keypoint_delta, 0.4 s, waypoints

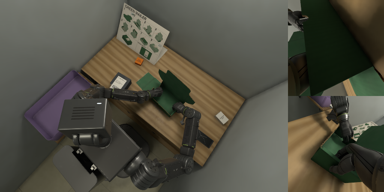R 235 1158 278, -2 100 4, -65 -4 76, 8, tips 12 24 105, 19 45 104, 5 44 104, -8 36 47, -19 35 45. L 123 1170 446, 28 53 80, -94 -1 34, 0, tips 11 -30 104, 19 -43 105, 5 -43 105, -8 -36 49, -18 -35 45. Base. Camera 1223, 1 95 32, 100 -1 0

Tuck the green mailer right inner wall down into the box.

R501515498487500505497500493t502512497i500500500m500500500r500499502l500500500 L501500500503503497494503500t502495498i500501500m500503499r500500499l500500500 B500500500
